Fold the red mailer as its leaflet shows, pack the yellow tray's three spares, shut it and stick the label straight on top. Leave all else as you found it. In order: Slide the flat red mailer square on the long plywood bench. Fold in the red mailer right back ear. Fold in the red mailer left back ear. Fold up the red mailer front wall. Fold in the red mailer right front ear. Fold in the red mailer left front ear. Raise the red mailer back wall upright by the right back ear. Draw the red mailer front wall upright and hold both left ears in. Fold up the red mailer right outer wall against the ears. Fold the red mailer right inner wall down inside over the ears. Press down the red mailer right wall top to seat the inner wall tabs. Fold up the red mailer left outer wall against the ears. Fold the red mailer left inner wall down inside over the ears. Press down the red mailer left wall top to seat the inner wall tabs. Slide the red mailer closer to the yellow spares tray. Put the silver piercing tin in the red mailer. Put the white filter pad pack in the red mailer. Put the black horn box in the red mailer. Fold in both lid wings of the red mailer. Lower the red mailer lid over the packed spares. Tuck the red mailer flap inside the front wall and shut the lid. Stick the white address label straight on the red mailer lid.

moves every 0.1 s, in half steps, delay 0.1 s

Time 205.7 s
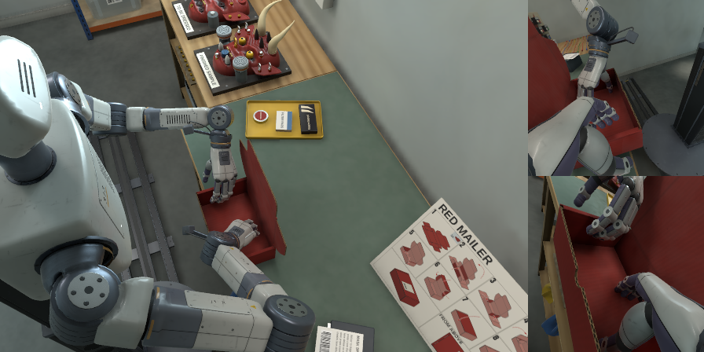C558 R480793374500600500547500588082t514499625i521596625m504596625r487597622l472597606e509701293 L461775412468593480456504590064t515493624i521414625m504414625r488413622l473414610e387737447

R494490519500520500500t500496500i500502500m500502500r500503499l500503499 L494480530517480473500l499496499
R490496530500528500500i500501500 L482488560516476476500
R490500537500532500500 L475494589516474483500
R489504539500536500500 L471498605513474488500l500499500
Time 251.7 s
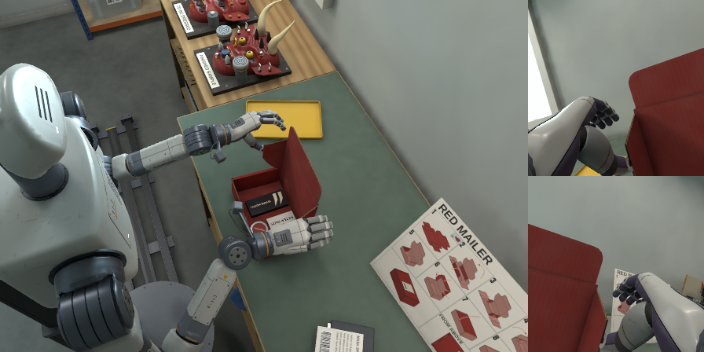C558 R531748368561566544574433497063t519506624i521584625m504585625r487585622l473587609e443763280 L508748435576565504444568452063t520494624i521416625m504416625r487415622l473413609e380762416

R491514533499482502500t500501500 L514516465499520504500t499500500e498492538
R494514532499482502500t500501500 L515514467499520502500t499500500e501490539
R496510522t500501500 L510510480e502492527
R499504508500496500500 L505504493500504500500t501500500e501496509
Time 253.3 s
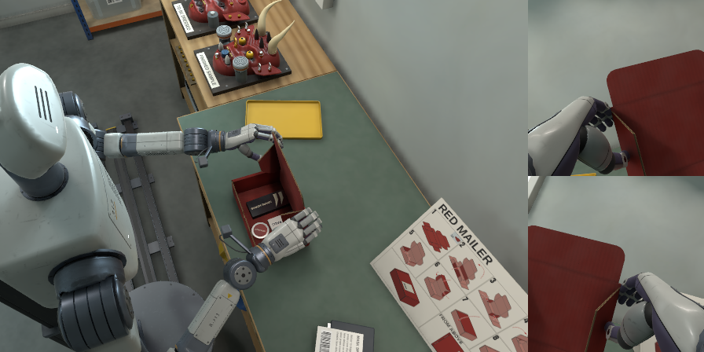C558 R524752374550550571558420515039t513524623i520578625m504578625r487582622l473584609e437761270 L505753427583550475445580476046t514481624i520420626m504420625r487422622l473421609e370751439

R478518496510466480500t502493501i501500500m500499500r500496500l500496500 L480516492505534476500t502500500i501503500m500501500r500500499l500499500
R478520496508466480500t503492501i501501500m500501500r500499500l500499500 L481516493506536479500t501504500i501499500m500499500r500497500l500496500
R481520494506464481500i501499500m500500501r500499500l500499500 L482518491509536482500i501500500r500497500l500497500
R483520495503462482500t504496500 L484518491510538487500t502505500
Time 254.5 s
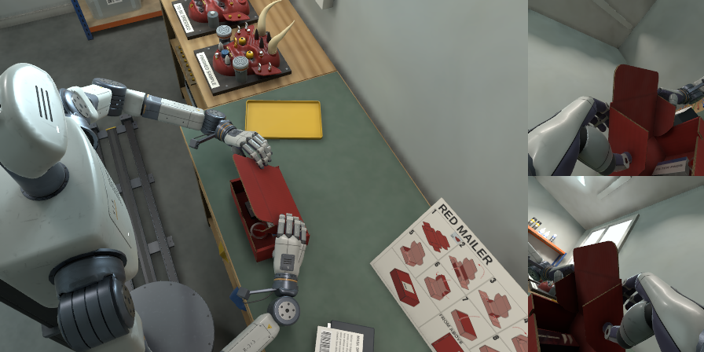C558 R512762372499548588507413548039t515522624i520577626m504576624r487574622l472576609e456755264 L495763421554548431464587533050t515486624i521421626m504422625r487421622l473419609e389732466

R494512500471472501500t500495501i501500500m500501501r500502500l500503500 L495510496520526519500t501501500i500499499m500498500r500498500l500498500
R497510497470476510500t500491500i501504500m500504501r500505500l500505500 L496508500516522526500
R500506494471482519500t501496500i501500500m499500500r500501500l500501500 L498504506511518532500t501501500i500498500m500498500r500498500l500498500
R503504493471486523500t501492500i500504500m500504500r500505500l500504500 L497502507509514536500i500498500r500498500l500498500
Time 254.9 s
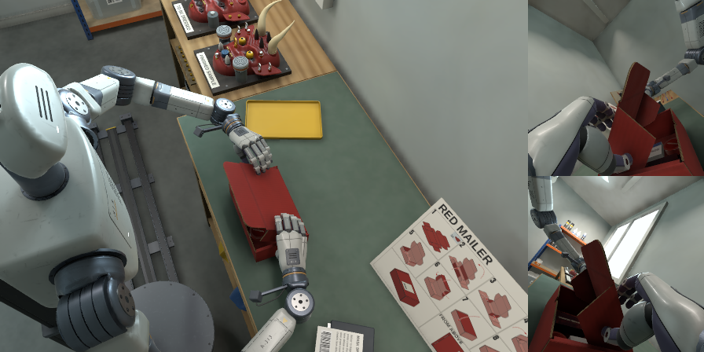C558 R511765371482564575500424565050t514514625i521581626m504579625r487579622l472581609e470747260 L493766421533564431459576551054t516488624i521420625m504420625r487419622l473417609e396725471

R503502493471488523500t501498500i500501500m500502500r500502500l500501500 L497502507508512538500t500501500i500498500m500498500r500498500
R499508493471488514500i500501500m500503500r500503500l500503500 L493506506514512529500i501499501
R492514493470488499500t500501500 L490514503524512516500t499500500
R488522493473490482500i500498500 L486522498532510502500
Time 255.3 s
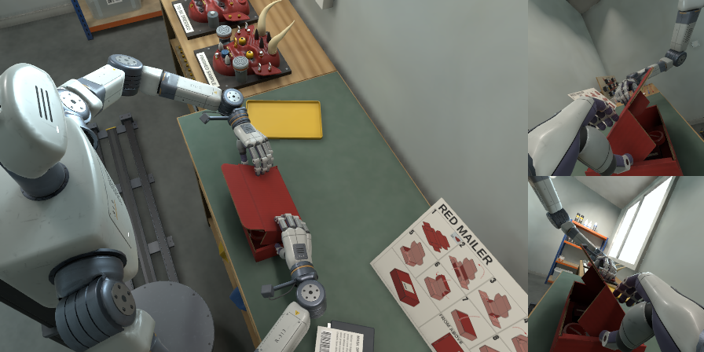C558 R510767369468575558502439579057t515511625i521586625m504581625r487582622l472584609e479740259 L492767422511575435449560561058t516489624i521415625m504418625r487417622l472415609e401718474

R486528492475494471500i500497500 L484530496537506493500i500503500
R485534494479496466500i499496500 L485534494538504487500i499504500
R487538495482496465500 L487538495537504483500
R490530498488496471500i499497500 L491530496528504485500i499504500
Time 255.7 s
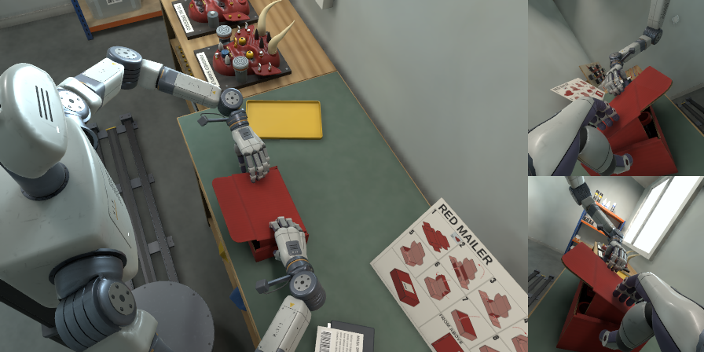C558 R508773367482588543488455588057t515511625i521583626m504583625r487583622l472585609e482736255 L489774422513589455454545577057t515489624i521416626m504417625r487417622l472415609e399715476

R496516499 L496516499
Ri501500500 Lm501501500
R500502500 L499502502
Li500502499
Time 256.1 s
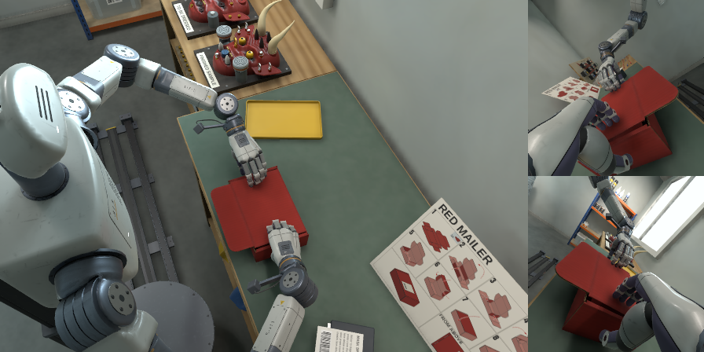C558 R507777367490591540483459590056t515511625i521582626m504583625r487583622l472585609e482735255 L488777422517591463458541581056t515489624i521418626m504417625r487417622l472415609e398714476

hold
Rm501498500 Lm500502501
R498500499
Li500499500
Lm500502500
Rm500499499 Li500498501
hold
Lm500502499
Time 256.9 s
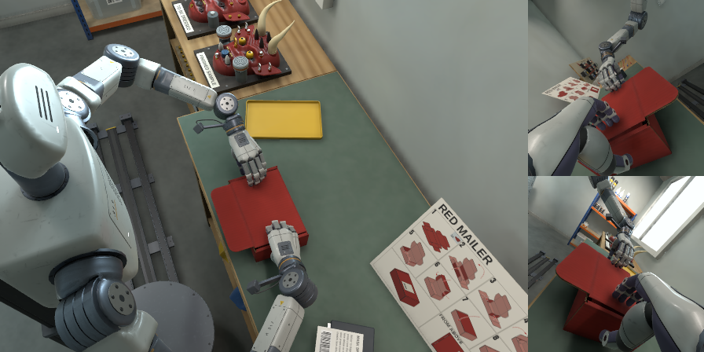C558 R507777367490591540483459590055t515511625i521582626m505581625r487583622l472585609e482735255 L488777422517591463458541581056t515489624i521418626m504417626r487417622l472415609e398714476

Rm499501501 Le497508497
L501502498e491524490
Lm499502500e485538483
Le484546476
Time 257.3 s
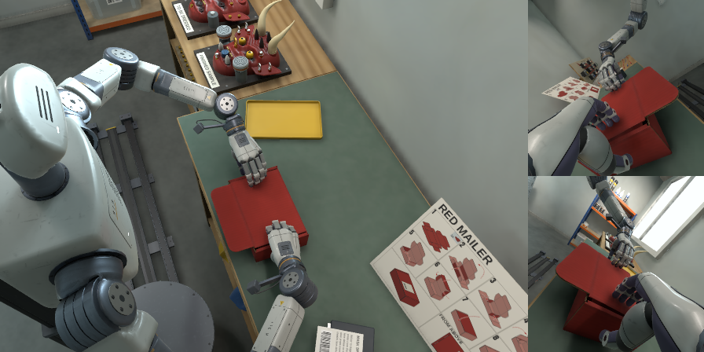C558 R507777367490591540483459590056t515511625i521582626m504582626r487583622l472585609e482736255 L488777422517591463457541581056t515489624i521418626m504418625r487417622l472415609e396719474

Le483548474
Le484550470
Le486552464
Re495504502 Lm501500500e488554461
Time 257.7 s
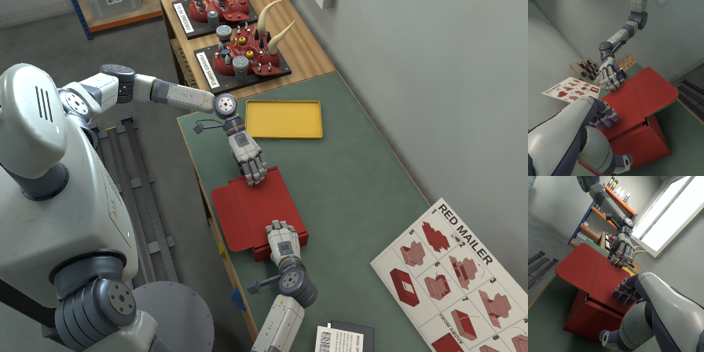C558 R507777367490591540483459590056t515511625i521582626m504582626r487583622l472585609e482735255 L488777422517591463458541581056t515489624i521418626m503419625r487417622l472415609e393729468

Le492556456
Le495558453
Le498556445
Le502556441
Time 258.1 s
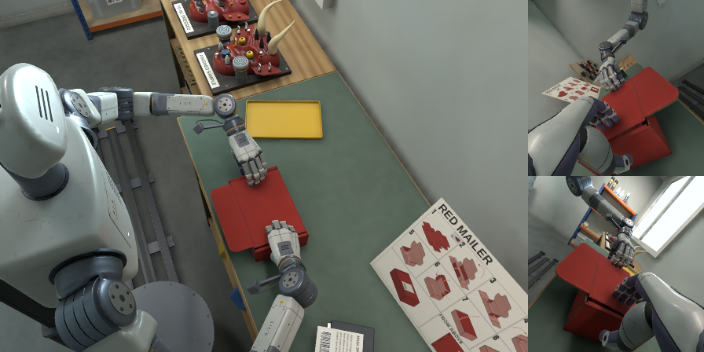C558 R507777367490591539483459590056t515511625i521582626m504582626r487583622l472585609e481736255 L488777422517591463457541581056t515489624i521418626m504418625r487417622l472415609e392740458

Le508554438
Lm499500500e513552434
Le518548428
L502500501e524544425
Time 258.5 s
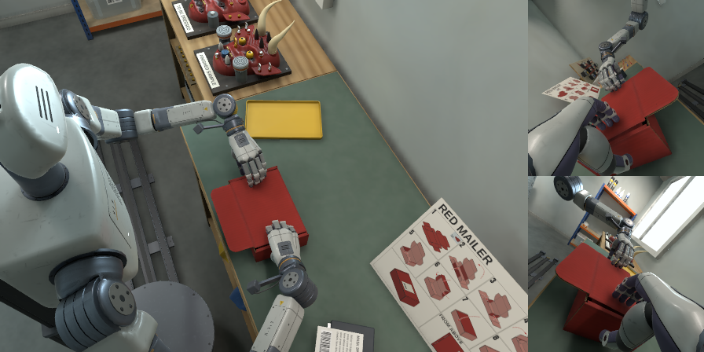C558 R507777367490591539483459590056t515511625i521582626m504582626r487583622l472585609e481736255 L488777422517591463457541581056t515489624i521418626m504418625r487417622l472415609e394751445

Le522532440
hold
L500500500m500500501
hold
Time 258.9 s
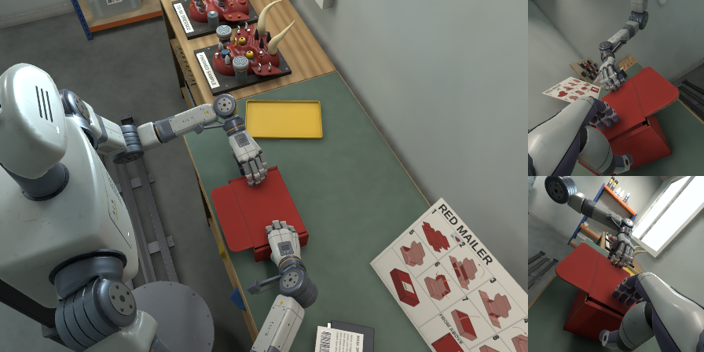C558 R507777367490591540483459590056t515511625i521582626m504582626r487583622l472585609e481736255 L488777422517591463457541581056t515489624i521418626m503418625r487417622l472415609e397755437

hold
Lm501500500
R507498503 L497498497
R530494512 L486484492502500501500
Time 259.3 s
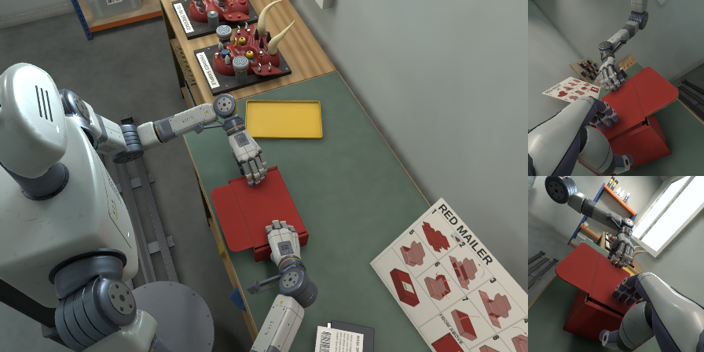C558 R507776367490591540483459590056t515511625i521582626m504582626r487583622l472585609e481736255 L488777422517591463457541581056t515489624i521418626m504417626r487417622l472415609e397755437

R556492521 L468474483505498498500e466506493
R575494528 L445480469510496496500e437512481
R573498527 L426490453516494491500
R543498515 L414496442520494489500
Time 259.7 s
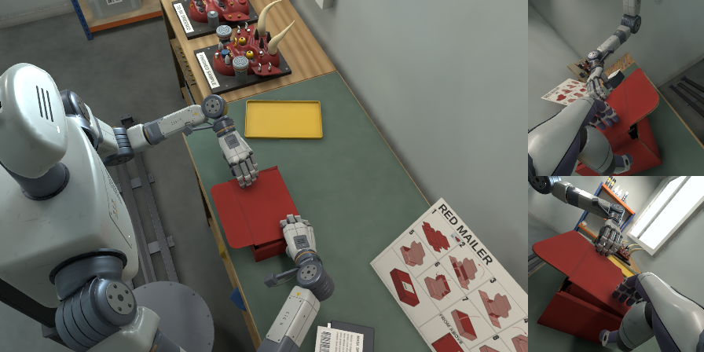C558 R521775372490591539483459590056t515511625i522582626m504582626r487583622l472585609e487736265 L478773416521593470456536582057t515489624i521417626m504417626r487417622l472415609e385757434

R513502505 L415500442519494490500
R500516500 L441504459516496493500
R498526499 L471514480512498496500
R502522501 L490532492515500495500
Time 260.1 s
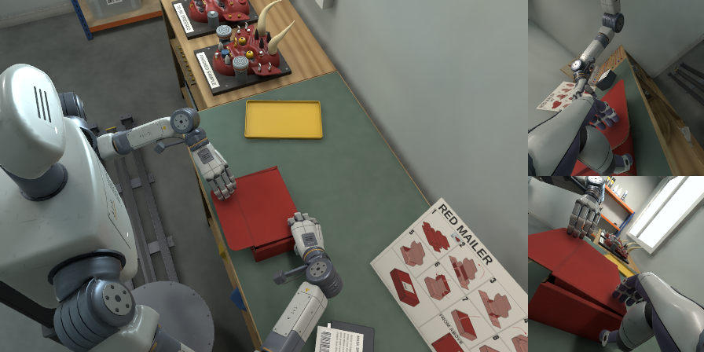C558 R522777372490591540483459589056t515511625i522582626m504583625r487583622l472585609e488737267 L465774408527595482455528585056t515489624i521417626m504417626r487417622l472415609e368756428

L495546496520498493500
L495548496528498490500
L493550495531498487500
L495556496528498490500m501502501
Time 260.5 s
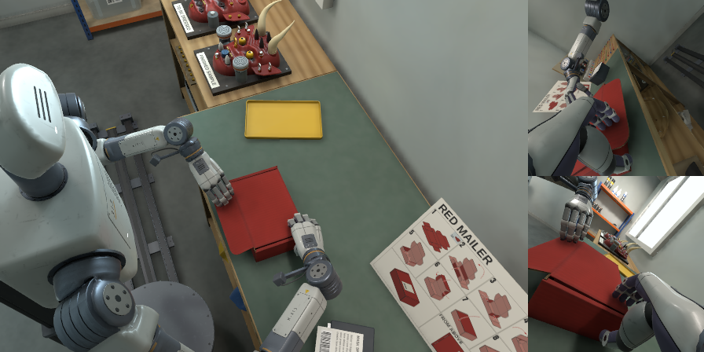C558 R522778372490591541483458589057t515511625i522582626m504583625r487583622l472585609e487737267 L464781407536593499456518588057t515489624i521418626m504416625r487417621l472415609e361756424

L500554500521498496500
Rm500498501 L503542503
R505502504496500500500i499500500 L500522506
R511472509 L482496501501498509500r500501503
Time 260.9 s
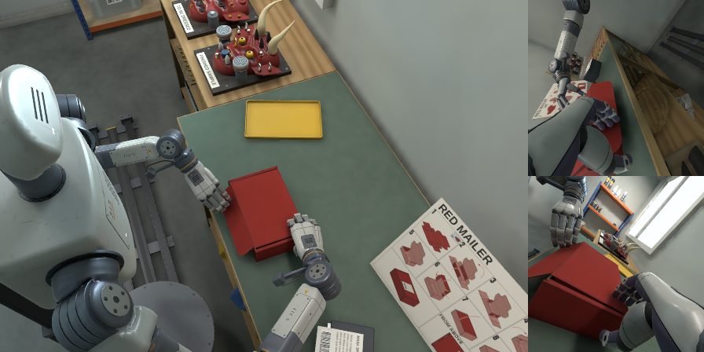C558 R522777372491591540483458589057t515511625i521582626m503583626r487583622l472585609e488737267 L463786407540591507457512589056t515489624i521418626m504418625r488417620l472415609e357755421

R517444517492498499500m501497500 L468466494494500510500r500500502
R518434531484496496500m501500500 L467448485482504512500
R513448544475492492500 L478444480471508512500
R511468554471492491500m500501500 L489448480467508513500r500500499
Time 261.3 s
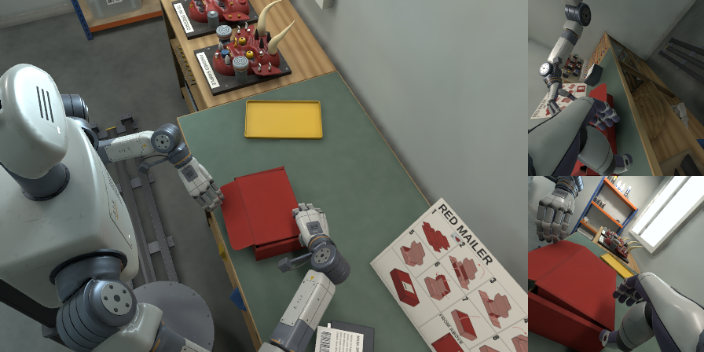C558 R526767377492595531479468593056t515511625i521582625m504582626r487583622l472585609e496731272 L457777403534594496458519589056t515489624i521418626m504418625r488417622l472415609e355753423

R515480560468492489500 L495450481464510514500
R515484560467492491500 L497450481464510514500e533508513
R511484565470492490500 L497450480464510514500t500508500i500492500m500491500r500491500l500495500e536510508
R503490579475492492500 L507454477467506513500t500520500i500481500m500479500r500479500l500485496
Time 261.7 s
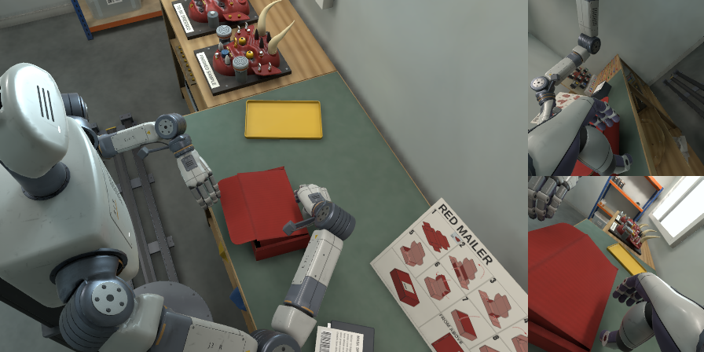C558 R529763389497600508472491596056t515511625i521582625m504582626r487583622l472585609e505722290 L456767398524593470461537584059t515490625i521416626m504416625r488415622l472414609e361755426

R497498594483494493500 L520460478467502513500t500522499i500478499m500478500l500485494
R492508600491498496500 L528464479467500513500l500487494
R493512588 L529464477466498510500r500494500l500493496
R494508552 L528464474466498510500r500496500l499494497
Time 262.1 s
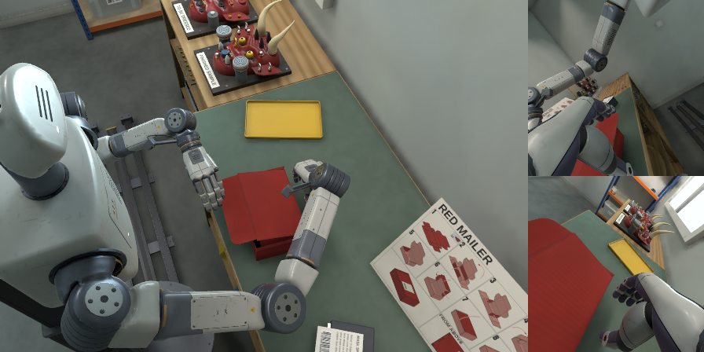C558 R528764408500600499470501595056t515511625i521582625m504582626r487583622l472585609e506718312 L460758393516585449458552574096t515511623i521396625m504395626r488396622l473399604e370758426

L526464474468500511500m500499500
L526462472468500511500
L524468477472500510500
L515482489483500506500
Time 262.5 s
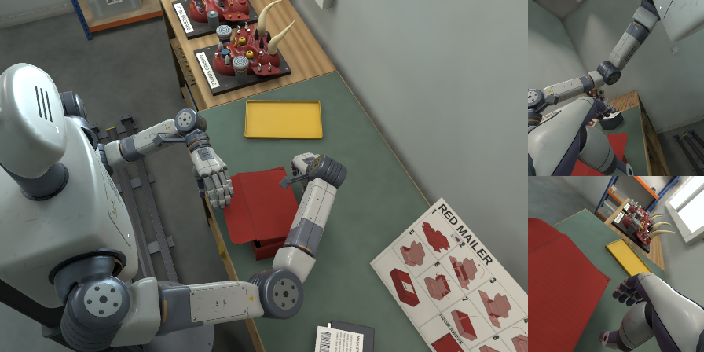C558 R528764410500600500470500595056t515511625i521582625m504582626r487583622l472585609e505717314 L465750387510572432453564561096t515512623i521396625m504394626r488393622l472395602e377760423

L505494498
hold
hold
hold
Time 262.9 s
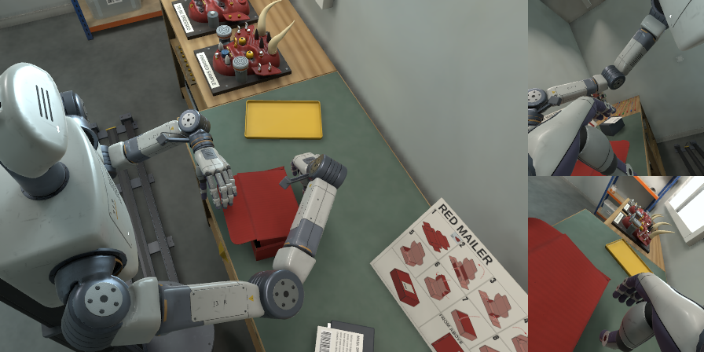C558 R527764410500600500470500595056t515511625i521582625m504582626r487583622l472585609e505718314 L466749387510571430453565559096t515512623i521396625m504394626r488393622l472395602e378760422

hold
hold
R502500501 L501500498
hold
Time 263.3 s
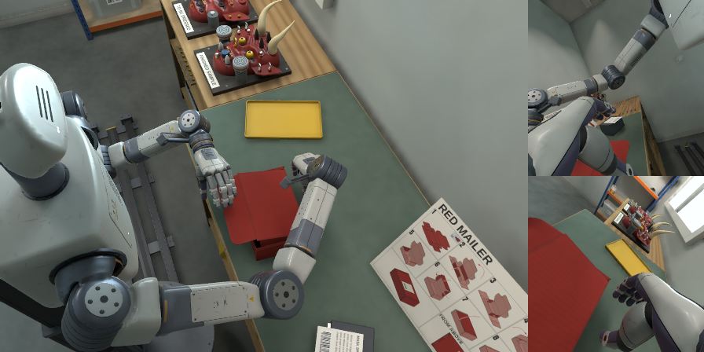C558 R528765410500600500470500595056t515511625i521582625m504582626r487583622l472585609e505718313 L466750387510571430453565559096t515512623i521396625m504394626r488393622l472395602e378760422

hold
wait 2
Rt500497501i501505501m500502500r500498499
Rt500489500i502512501m500509500r501482492l502489500
Rt500482499i503519499m501517500r501465475l504469491
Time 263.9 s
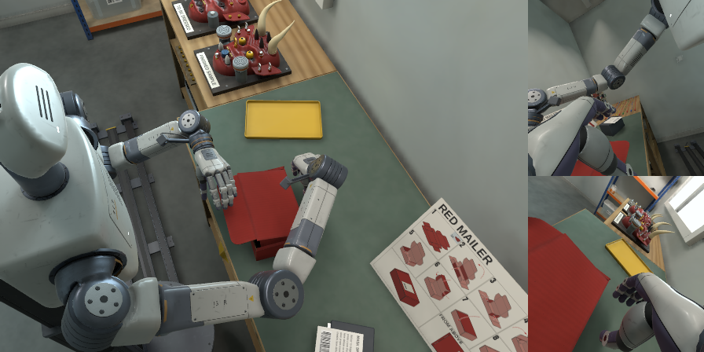C558 R528764410500600500470500595060t515509625i521586626m504583626r487581621l472585609e505717314 L466749386510571430453565559096t515512623i521396625m504394626r488393622l472395602e378760422

Rt500481498i502517498m502520500r502462453l507455468
Rt500487498m502515499r504478455l504468455
Ri500504499r501494472l503489464
Rl501499484
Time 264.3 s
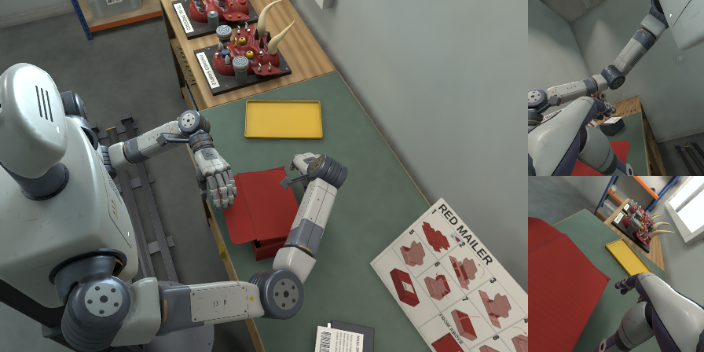C558 R528764410500600500470500595096t515489623i524605624m506605626r490540572l478538571e505717314 L466749386510571430453565559096t515512623i521396625m504394626r488393622l472395602e378760422

Rr500500498l501500497
R501508496500502500500r500500499l501500498 L499504502
R506536490500508500500 L502518505502502494500
R507562483500514500500 L506530507504504489500e503502493
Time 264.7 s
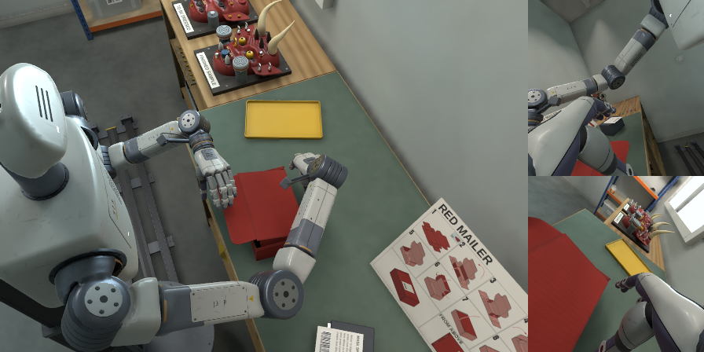C558 R528766410500600500471500596096t515488623i523606624m506606625r490540567l479539562e505719313 L466750387510571430453565559096t515512623i521396625m504394626r488393622l472395602e378760422

R502574486l500500498 L508536507508506486500e506504491
R495568491 L510538508508506486500
R486554497 L509536510505506487500
R486538498 L509532510504504489500
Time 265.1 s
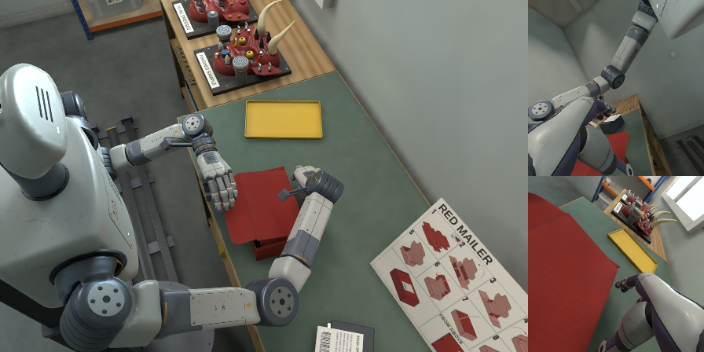C558 R528780407500600500476500597096t515488623i523606624m506606625r490540566l479539560e502725311 L468758388514573433462567564096t515512623i521396625m504394626r488393622l472395602e379761421

R490518498 L512520507505502493500
Ri501500500 L517510505503498497500
L523506507503492499500
L524508510503486499500
